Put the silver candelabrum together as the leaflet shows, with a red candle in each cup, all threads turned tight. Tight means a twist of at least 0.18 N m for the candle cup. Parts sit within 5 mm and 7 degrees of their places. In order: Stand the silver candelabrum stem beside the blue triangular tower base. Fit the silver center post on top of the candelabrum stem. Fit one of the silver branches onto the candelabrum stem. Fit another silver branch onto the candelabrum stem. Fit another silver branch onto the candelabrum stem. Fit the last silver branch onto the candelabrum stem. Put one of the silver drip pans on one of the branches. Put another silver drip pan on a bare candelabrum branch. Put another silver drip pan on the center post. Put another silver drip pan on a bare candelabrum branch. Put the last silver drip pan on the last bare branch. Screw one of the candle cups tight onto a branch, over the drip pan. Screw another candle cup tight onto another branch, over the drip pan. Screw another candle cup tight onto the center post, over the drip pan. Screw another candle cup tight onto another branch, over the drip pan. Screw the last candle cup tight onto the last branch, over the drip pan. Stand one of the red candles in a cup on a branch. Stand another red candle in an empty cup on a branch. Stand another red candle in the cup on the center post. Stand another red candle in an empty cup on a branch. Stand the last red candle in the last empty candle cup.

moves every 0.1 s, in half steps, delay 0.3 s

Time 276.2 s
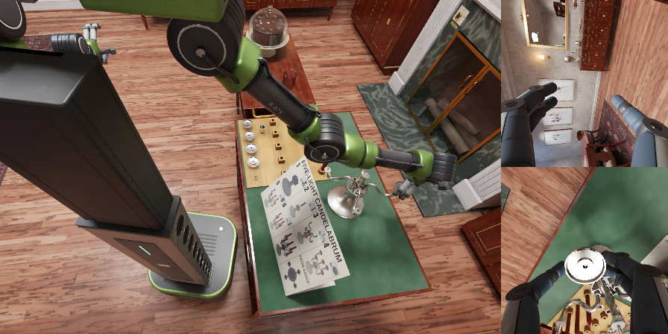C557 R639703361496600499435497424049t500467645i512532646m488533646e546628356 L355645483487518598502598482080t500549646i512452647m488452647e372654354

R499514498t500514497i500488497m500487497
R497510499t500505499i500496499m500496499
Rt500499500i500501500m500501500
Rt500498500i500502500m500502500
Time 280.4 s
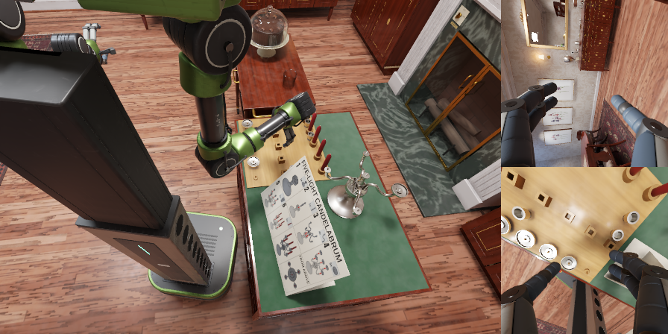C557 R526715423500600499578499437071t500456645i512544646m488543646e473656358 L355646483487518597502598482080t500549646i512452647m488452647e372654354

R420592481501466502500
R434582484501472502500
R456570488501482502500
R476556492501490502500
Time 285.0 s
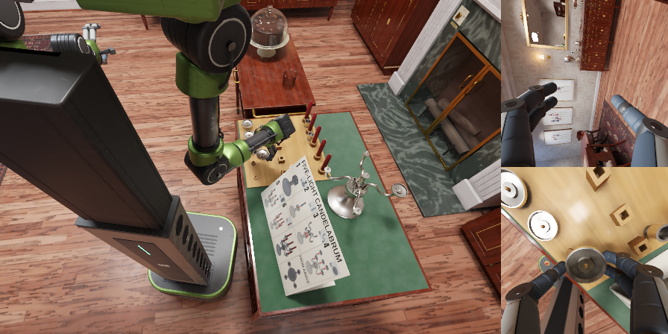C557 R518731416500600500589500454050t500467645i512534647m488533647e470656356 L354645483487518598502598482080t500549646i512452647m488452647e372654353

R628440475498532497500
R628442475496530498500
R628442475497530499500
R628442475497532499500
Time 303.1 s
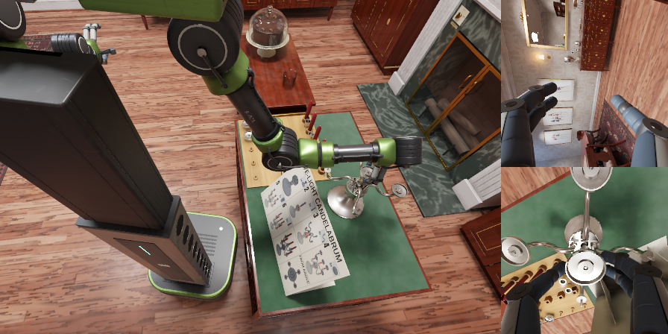C557 R608696373498600498482498402049t500467645i512532646m488534647e520647360 L355645483487518598502598482080t500549646i512452647m488452647e372654354

Rt500498500i500502500m500502500
Rt500497500i500503500m500503500
Rt500496500i500504500m500504500
Rt500493500i500507500m500506500
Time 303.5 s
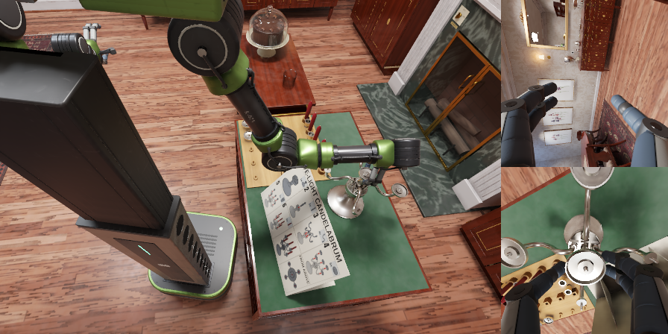C557 R608697373498600498482498402053t500465645i512534646m488536647e520647360 L355645483487518598502598482080t500549646i512452647m488452647e372654354

Rm500504500
hold
hold
hold
hold
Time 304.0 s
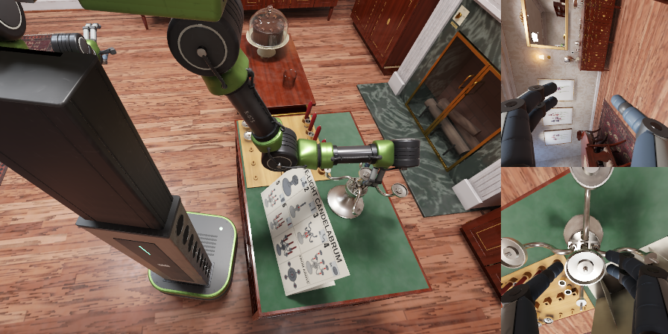C557 R608697372498600498482498402066t500458645i512540646m488541647e520647360 L355645483487518598502598482080t500549646i512452647m488452647e372654354

hold
R499476498
R498450501t500497500i500503500m500503500
R494424506500498500500
R483416514500494500500
R456444534500482500500
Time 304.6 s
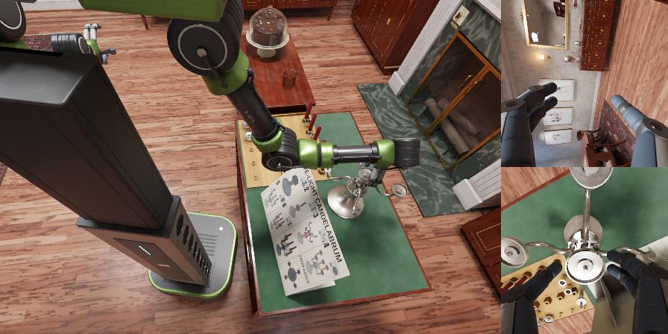C557 R608694373498600498482498402067t500457645i512541646m488541647e520647360 L355645483487518598502598482080t500549646i512452647m488452647e372654354

R427484556500470500500
R405518573500462500500
R395536580500458500500
R393544581501458502500
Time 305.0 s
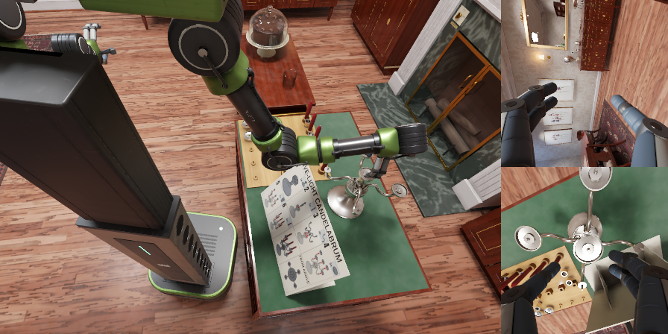C557 R602685377499600498490498401071t500455645i512543646m488544647e517648362 L355645483487518598502598482080t500549646i512452647m488452647e372654354

R393548581501456502500
R393548581501456502500
R393550581501456502500
R395552580501458502500
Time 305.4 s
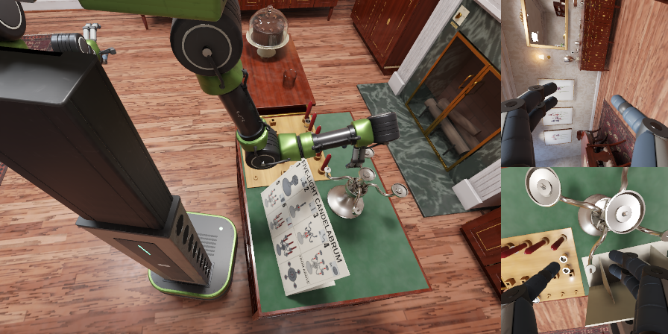C557 R585692391499600498514498401072t500455645i512543646m488544647e504653365 L355645483487518597502598482080t500549646i512452647m488452647e372654354

R395552580503458501500
R395552580503458501500
R393552578503456501500
R395552580503456501500
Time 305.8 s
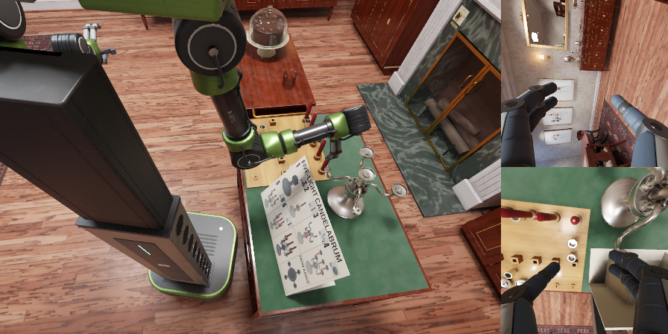C557 R568700405500600497538498408072t500455645i512543646m488544647e493655366 L355645483487518597502598482080t500549646i512452647m488452647e372654354

R395552580503456501500
R393552578501458502500
R395552580503458501500
R395552580503458501500
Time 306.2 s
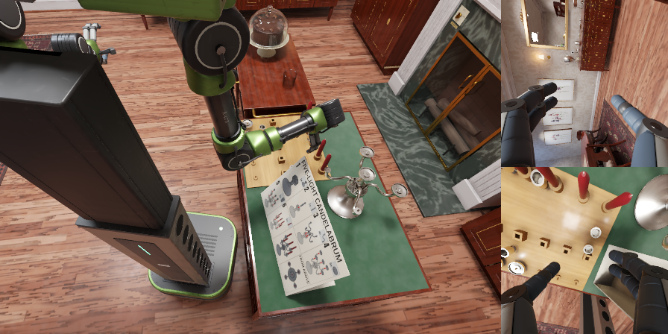C557 R551709418500600498560498420072t500455645i512543646m488544647e485656366 L355645483487518597502598482080t500549646i512452647m488452647e372654354

R396552579503458501500
R396552579501458502500
R396554579501458502500
R396554579503456501500
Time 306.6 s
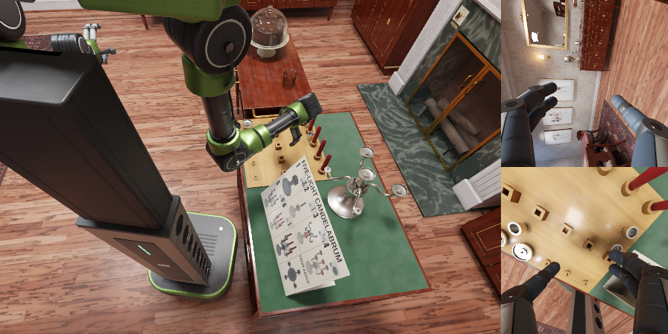C557 R534718432501600498578498437072t500455645i512543646m488544647e482656365 L355645483487518597502598482080t500549646i512452647m488452647e372654354

R398556578504458502500
R401556575504458502500
R407556574502462503500
R418554564501466502500
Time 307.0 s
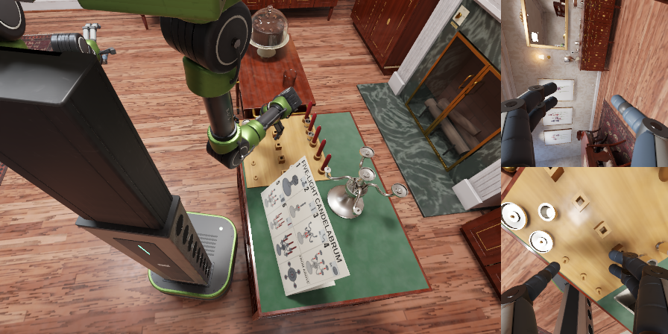C557 R516727445501600498591499458072t500455645i512543646m488544647e483656369 L355646483487518597502598482080t500549646i512452647m488452647e372654354

R432552553501472502500
R456548534503482501500
R475542517
R489528505501496502500
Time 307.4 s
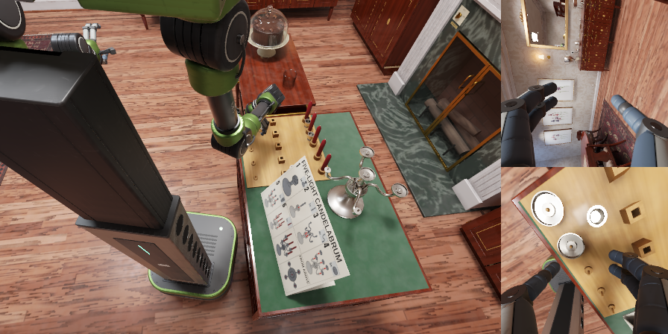C557 R502737456500600499597499477072t500455645i512543646m488544647e485655378 L355646483487518597502598482080t500549646i512452647m488452647e372654353

hold
R500504500
hold
hold
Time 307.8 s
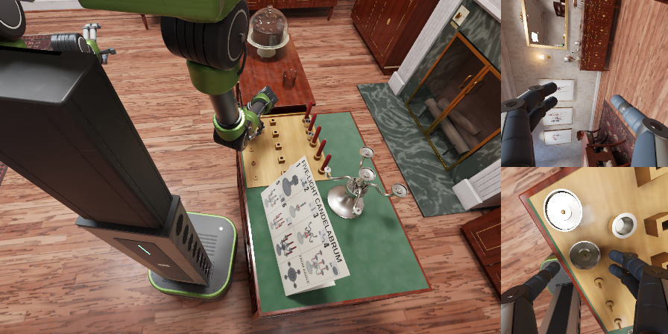C557 R499742458500600499598500481072t500455645i512543646m488544647e486654381 L355645483487518597502598482080t500549646i512452647m488452647e372654353

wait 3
R501500497
hold
hold
R502498499
hold
hold
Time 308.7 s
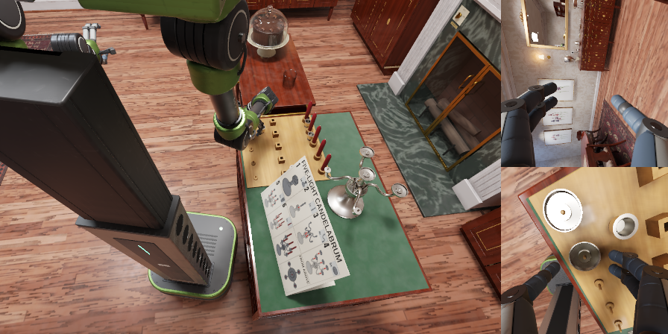C557 R499743458500600499598500481072t500455645i512543646m488544647e486654382 L355645483487518597502598482080t500549646i512452647m488452647e372654353

hold
R496512498502500499500
R495524496
R495532496
R498532497
